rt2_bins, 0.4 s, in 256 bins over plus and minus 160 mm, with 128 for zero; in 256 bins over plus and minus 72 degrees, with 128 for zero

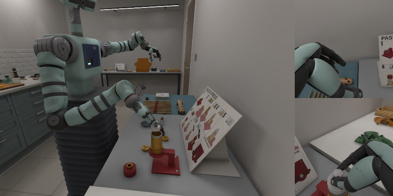R 468 -294 213, 63 19 -76, 29 -96 -1, 6, tips 13 25 105, 14 49 106, 5 38 53. L 438 201 441, 24 -43 -87, -87 -50 0, 34, tips 13 -7 105, 13 -71 105, 5 -36 62. Base. Camera 509 -828 499, -12 94 -32, 99 13 -2

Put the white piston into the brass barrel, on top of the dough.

0 130 124 127 128 128 127 255 128 128 128 128 128 128 128 128 128 128 128 128 128 128 128 147 128 128 128 128 128 128 128 128 128 128 128 128
